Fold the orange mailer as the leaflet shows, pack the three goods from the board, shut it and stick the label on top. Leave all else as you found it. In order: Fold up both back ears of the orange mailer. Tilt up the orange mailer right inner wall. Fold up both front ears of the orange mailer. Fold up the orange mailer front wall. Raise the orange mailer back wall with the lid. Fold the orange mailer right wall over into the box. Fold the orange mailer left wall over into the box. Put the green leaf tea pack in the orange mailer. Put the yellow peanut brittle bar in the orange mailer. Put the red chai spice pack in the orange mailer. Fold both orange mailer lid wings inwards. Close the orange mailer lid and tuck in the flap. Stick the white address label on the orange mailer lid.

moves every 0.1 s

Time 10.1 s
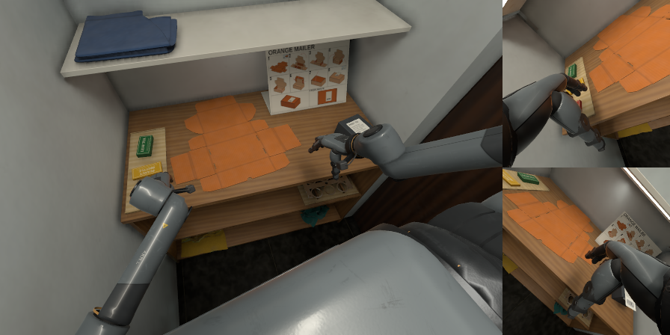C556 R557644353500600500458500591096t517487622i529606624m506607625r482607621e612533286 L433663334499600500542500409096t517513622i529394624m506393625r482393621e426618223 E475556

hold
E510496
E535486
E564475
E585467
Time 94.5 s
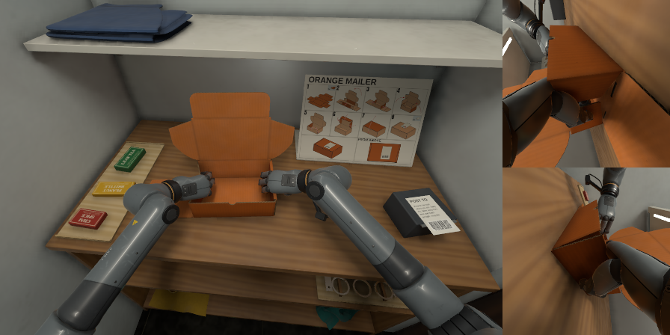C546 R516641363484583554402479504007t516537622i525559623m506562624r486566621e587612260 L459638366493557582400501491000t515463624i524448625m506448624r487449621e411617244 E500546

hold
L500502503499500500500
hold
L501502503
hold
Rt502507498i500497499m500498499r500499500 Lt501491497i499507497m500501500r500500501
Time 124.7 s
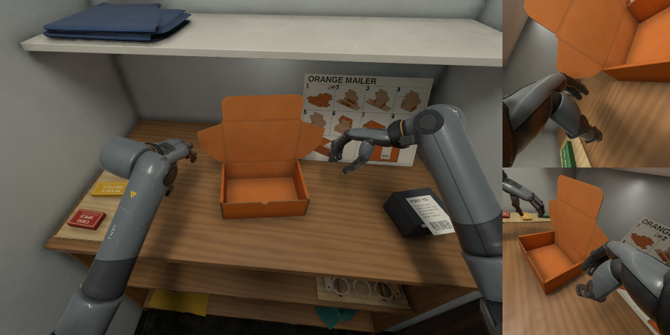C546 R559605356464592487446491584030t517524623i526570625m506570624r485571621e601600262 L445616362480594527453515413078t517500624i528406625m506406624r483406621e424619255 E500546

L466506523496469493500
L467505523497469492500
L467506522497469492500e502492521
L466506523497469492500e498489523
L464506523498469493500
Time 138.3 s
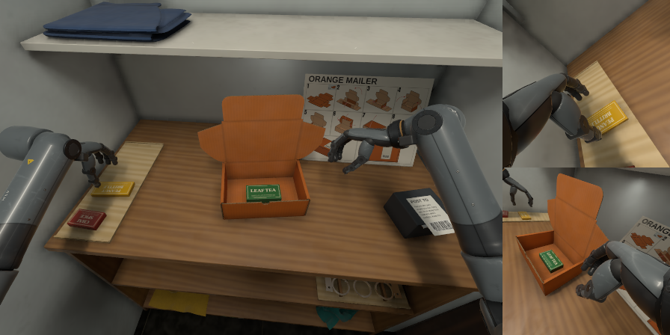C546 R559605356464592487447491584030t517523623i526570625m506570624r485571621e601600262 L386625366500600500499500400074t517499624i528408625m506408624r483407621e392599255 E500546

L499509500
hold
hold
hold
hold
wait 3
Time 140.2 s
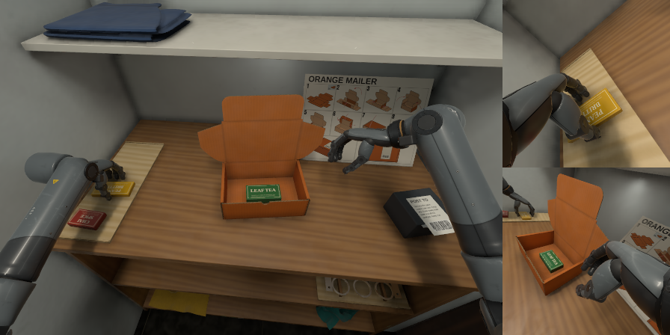C546 R559605356464592487447491584030t517523623i526570625m506570624r485571621e601600262 L386641366500600501500501400064t517495623i527414625m506414624r484415621e396603254 E500546

L500503499t500488500i499510500m500512500r501511500
Lt501495500i500501500m500501500r500503500
Lt501489499i500505499m500501499r500502500
Lt501482498i499508499m500501499r500502500
Lt501480498i499509499m500503499
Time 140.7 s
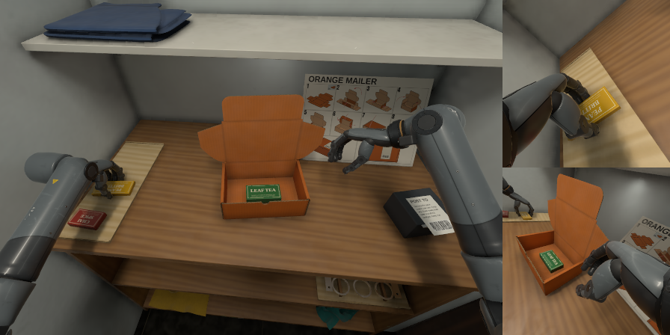C546 R559605356464592487447491584030t517523623i526570625m506570624r485571621e601600262 L386641366500600500500500400052t517489623i526421625m506421624r485422621e395603254 E500546

Lt501479498i499510499m500506500
L500502500r500504499
L500497500i499511499m500507500
L500490500m500507499
L500478500
L500471500
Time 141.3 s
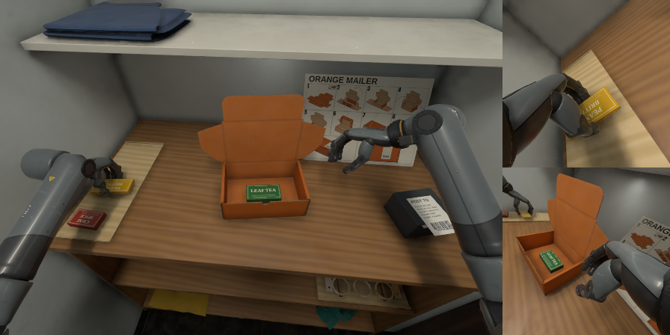C546 R559605356464592487447491584030t517523623i526570625m506570624r485571621e601600262 L386637366500600500500500400050t516488624i526422625m506422625r485422621e395602253 E500546

L500480500
L500492500
hold
hold
L515488498
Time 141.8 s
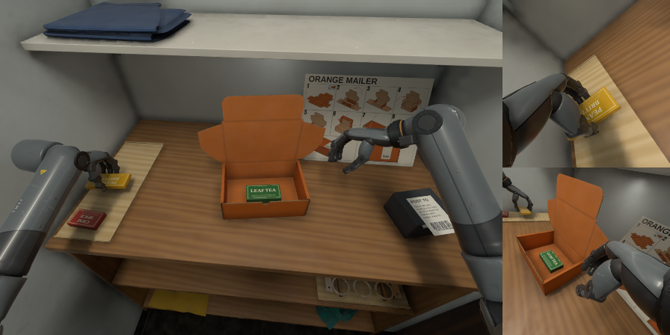C546 R559605356464592487447491584030t517523623i526570625m506570624r485571621e601600262 L386632366500600500500500400050t516488624i526422625m506422625r485422621e394601254 E500546

L531477496
L543476495500499500500
L550482494
L555487494
L557489493
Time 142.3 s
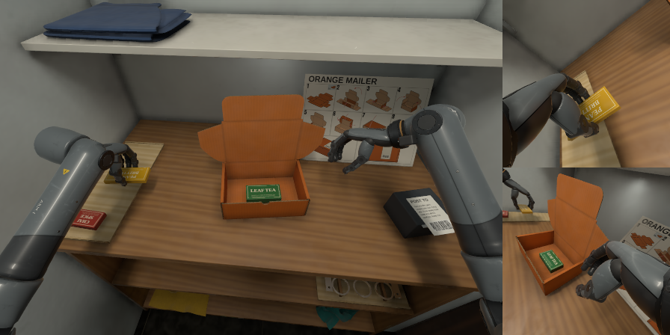C546 R559605356464592487446491584030t517523623i526570625m506570624r485571621e601600262 L409622363500600500501500400050t516488624i526422625m506422625r485422621e397604255 E500546

L559490493499499500500
L560490493
L560490493
L560490493500500499500
L560491494
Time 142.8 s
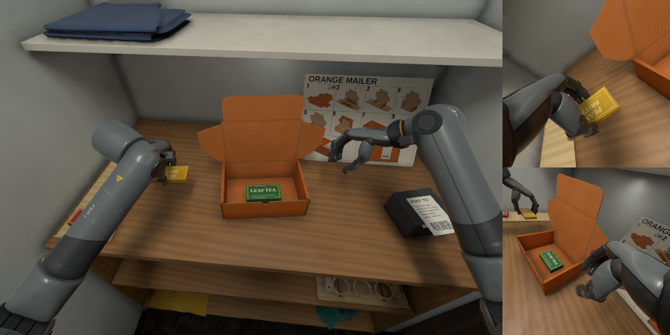C546 R559605356464592487446491584030t517523623i526570625m506570624r485571621e601600262 L441617360500600500502500400050t516488624i526422625m506422625r485422621e406608261 E500546

L559493496500499500500
L560496498
L561500500
L560502502
L560503504500500499500
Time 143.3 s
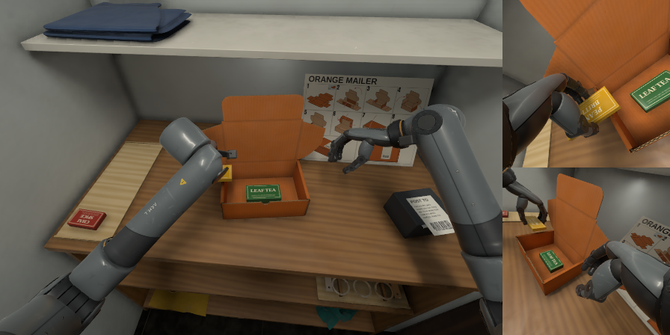C546 R559605356464592487447491584030t517523623i526570625m506570624r485571621e601600262 L473616359500600500504500400050t516488624i526422625m506422625r485422621e422609273 E500546

L560503504
L560503504500499500500
L561503504e534488523
L557503503e522480527
L534502502e509484519
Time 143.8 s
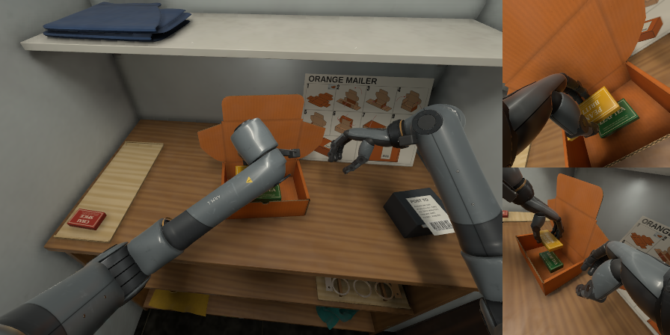C546 R559605356464592487447491584030t517523623i526570625m506570624r485571621e601600262 L505618361499600500505500400050t516488624i526422625m506422625r485422621e439604285 E500546

L511501501500500499500e502493507
hold
hold
hold
hold
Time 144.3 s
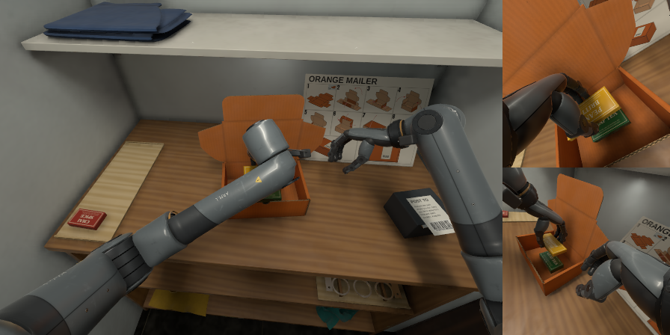C546 R559605356464592487447491584030t517523623i526570625m506570624r485571621e601600262 L508618361500600500505500400050t516488624i526422625m506422625r485422621e440602287 E500546

L500520499
L500541499
L499547499
L500541499t501484498i500507499m500505499r500502500
L500525499t500495500i500502500m500502500r500501500
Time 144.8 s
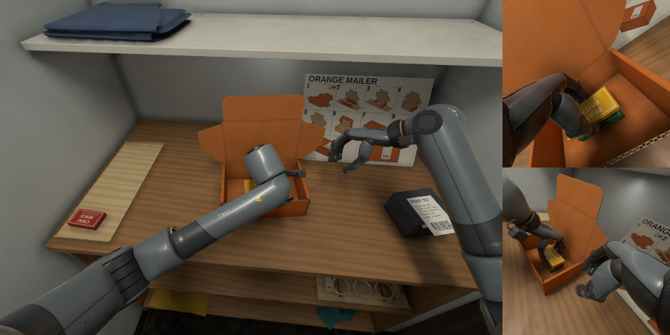C546 R559605356464592487447491584030t517523623i526570625m506570624r485571621e601600262 L508636361500600500505500400050t516488624i526422625m506422625r485422621e439606282 E500546

Lt500501500i500499500m500499500r500499500
L500502499t500501500m500498500
Lt500501500i500498500m500498500r500498500
Lt500502500i500498500m500497500r500497500
Lt500505500i501493500m500494500r499493500
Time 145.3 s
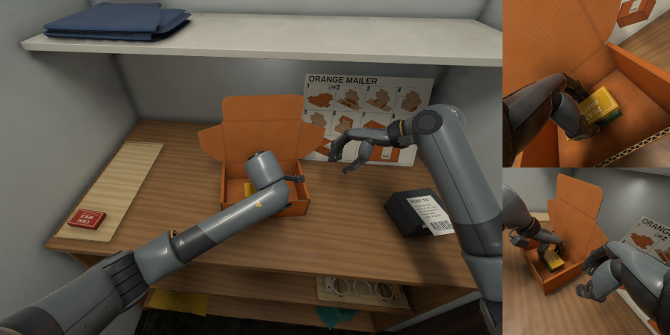C546 R559605356464592487447491584030t517523623i526570625m506570624r485571621e601600262 L508638361500600500505500400055t516491624i527419625m506419625r484420621e439607281 E500546

Lm500494500r499493500
Lt500502500
Li500499500m500498500
hold
hold
L498478500e498494507
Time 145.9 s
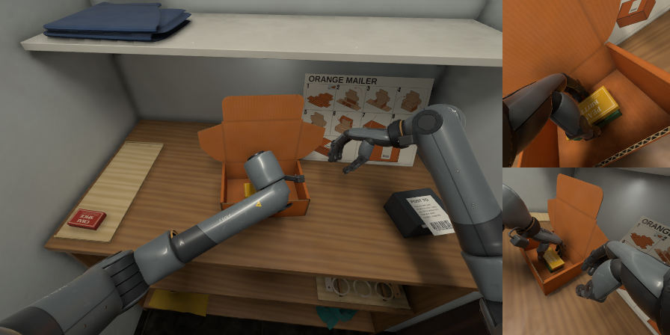C546 R559605356464592487447491584030t517523623i526570625m506570624r485571621e601600262 L508638361500600500505500400064t516494624i527414625m506414625r484414621e439607281 E500546

L494458500t500503500i500497500m500496500r500496500e496490511
L486454499i500496500m500495500r500495500
L476464498m500496500
L464475498i500498500
L453483497
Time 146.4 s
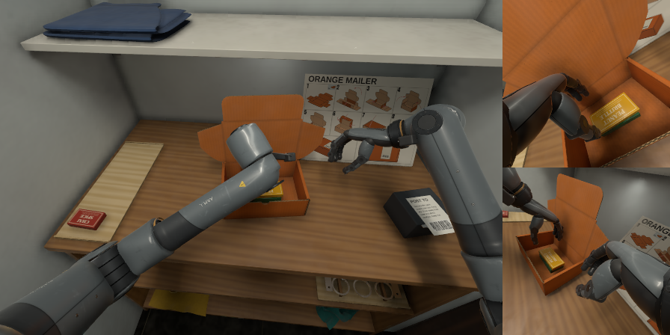C546 R559605356464592487447491584030t517523623i526570625m506570624r485571621e601600262 L498619360500600500505500400070t516497624i528410625m506409625r483409621e432604284 E500546

L444491496
L440495496e460502480
L438496497e460500478
L438496499e463498477
L440498503500501501500e467496478
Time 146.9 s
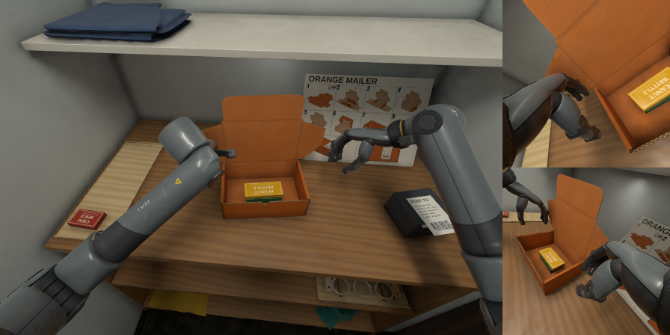C546 R559605356464592487447491584030t517523623i526570625m506570624r485571621e601600262 L467616359501600500505500400071t516497624i528410625m506409625r483409621e412605273 E500546

L442499506500503501500e470493480
L444500507500503500500
L444502506500504500500
L444505499500504500500
L444507491500504500500
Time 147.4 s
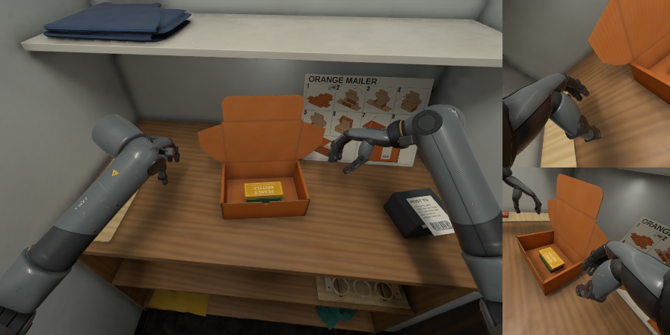C546 R559605356464592487447491584030t517523623i526570625m506570624r485571621e601600262 L436616361500600500498500400071t516497624i528410625m506409625r483409621e398602261 E500546

L444508483500504501500
L445509477501504502500
L445509475501504504500
L445510475500504505500
L445510475500505506500
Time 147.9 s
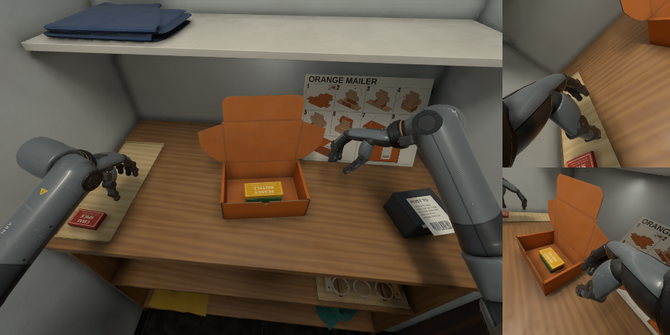C546 R559605356464592487447491584030t517523623i526570625m506570624r485571621e601600262 L406621350496600501490500401071t516497624i528410625m506409625r483409621e387598241 E500546

L445510475501505507500
L445510475501504507500
L448509476500503507500
L467506485500502504500
L489502495
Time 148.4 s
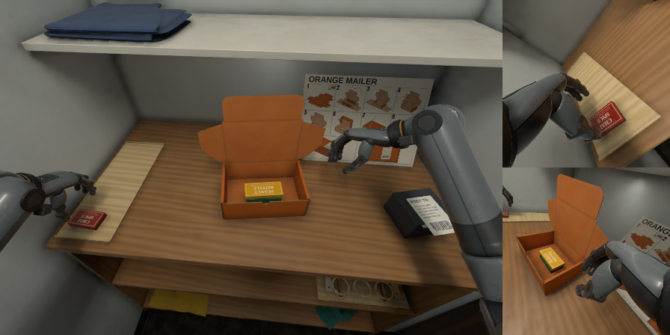C546 R559605356464592487447491584030t517523623i526570625m506570624r485571621e601600262 L380626338485599503482500402071t516497624i528410625m506409625r483409621e383592225 E500546

hold
hold
L501518500
L500535500
L500539500
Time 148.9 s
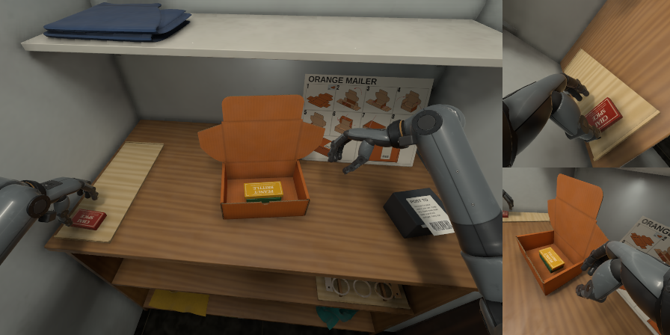C546 R559605356464592487447491584030t517523623i526570625m506570624r485571621e601600262 L379633338485599503482500402071t516497624i528410625m506409625r483409621e385595224 E500546

L500532501
L501519500
L501507500
L500503499
Lt501498500i500502500m500503500r500503500
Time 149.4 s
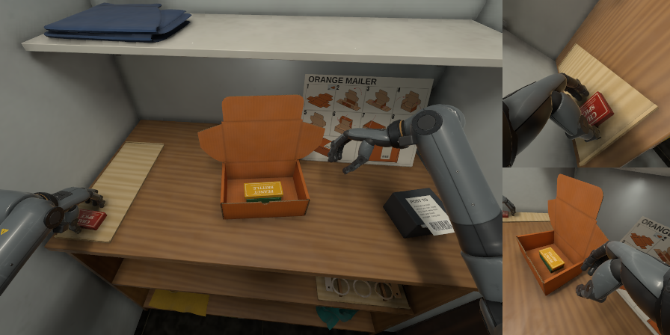C546 R559605356464592487447491584030t517523623i526570625m506570624r485571621e601600262 L379641338485599504482501402071t516497624i528410625m506409625r483409621e386597224 E500546

Lt501492500i499508500m500508500r501508500
Lt500489500i499511500m500512500r501512500
Lt500489500i499512500m500512500r501512500
Lt500490500i499512500m500511500r501511500
Lt500492500i499511500m500505500r500505500
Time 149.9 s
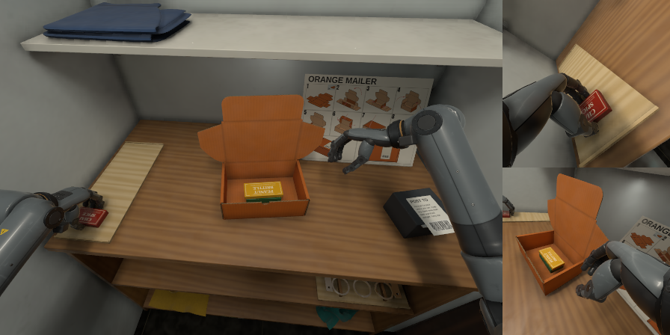C546 R559605356464592487447491584030t517523623i526570625m506570624r485571621e601600262 L379641338485599504482501402051t517487624i527416625m506422625r485422621e386597224 E500546

Lt500502500i500504500m500501500r500500499
Lt500494499i500501500m500502499r500501500
Lt501487498i500504499m500505498
Lt501481497i500507499m500506498r500502500
Lt501484497m500507498r500503500
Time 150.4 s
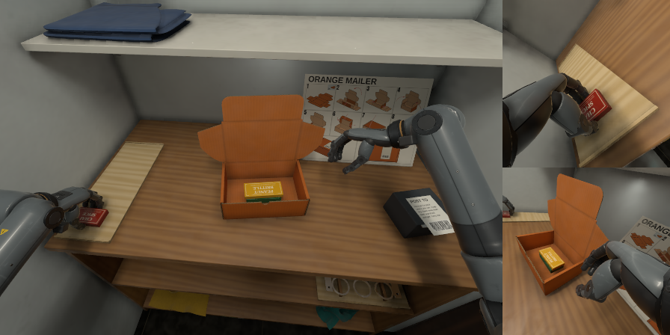C546 R559605356464592487447491584030t517523623i526570625m506570624r485571621e601600262 L379641338485599504482501402048t518484623i527419624m506421625r485423621e386597224 E500546

Lt500483497i499510499m500511498
L499502498
L499497498r500504499
L499490498
L500479500
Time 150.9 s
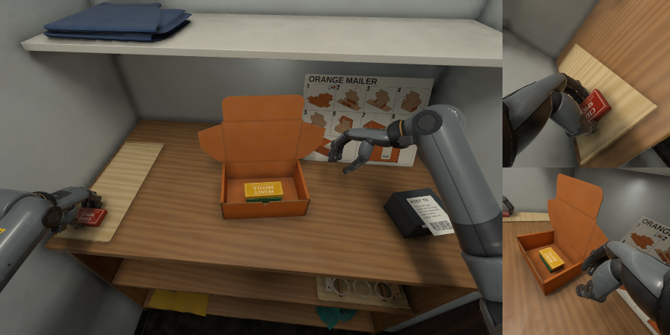C546 R559605356464592487447491584030t517523623i526570625m506570624r485571621e601600262 L379640338485599503482500402047t517485623i527420624m506422625r485424621e386596224 E500546

L501472500
L500479500
Lt499481497
R500500500 L500499501
hold
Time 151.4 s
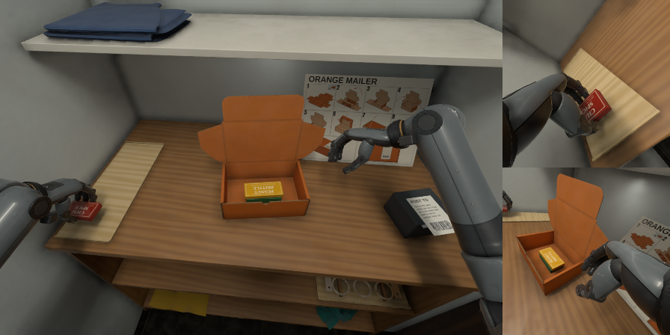C546 R559605356464592487447491584030t517523623i526570625m506570624r485571621e601600262 L379632338485599503482500402047t517485623i526421624m506422625r485424621e384594224 E500546

L503498501
L514489503500499500500
L527479506500498500500
L539479510500498500500
L547483512500498500500
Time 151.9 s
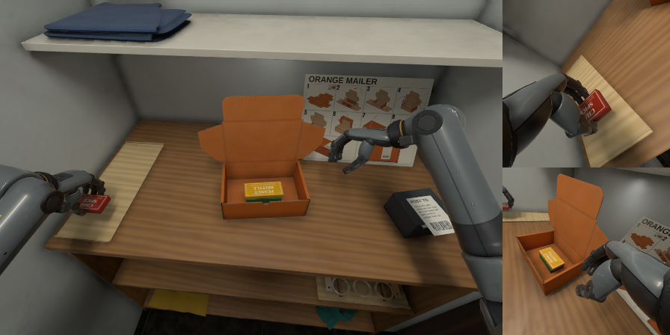C546 R559605356464592487447491584030t517523623i526570625m506570624r485571621e601600262 L390625341485599503485500401047t516485623i526421624m506422625r485424621e384595228 E500546

L552488513500498500500
L555490514500497500500
L556492515500497500500
L558492515500498500500
L557491515500498500500
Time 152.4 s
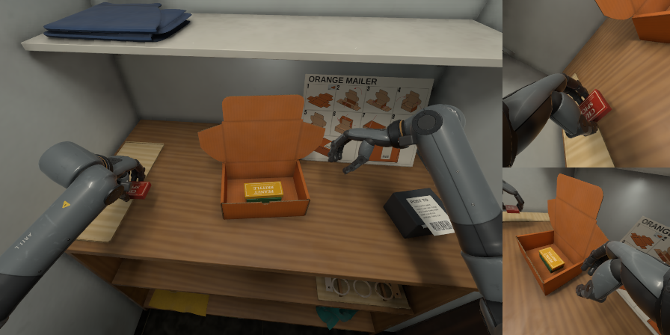C546 R559605356464592487447491584030t517523623i526570625m506570624r485571621e601600262 L419620348484599502490500401047t516485623i526421624m506422625r485424621e389599244 E500546

L557491514500497499500
L557492514500497499500t502481497i500507500
L557493514500498500500
L556494513500498500500
L558495511500498499500
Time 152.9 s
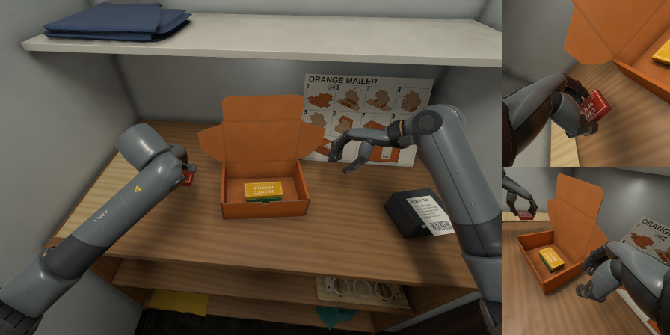C546 R559605356464592487447491584030t517523623i526570625m506570624r485571621e601600262 L449616355484599501495500400047t517485623i526421625m506422625r485424621e403603266 E500546

L559497509500498499500
L558499507500497500500
L558502505500497500500
L559503504500498500500
L559503503500498500500
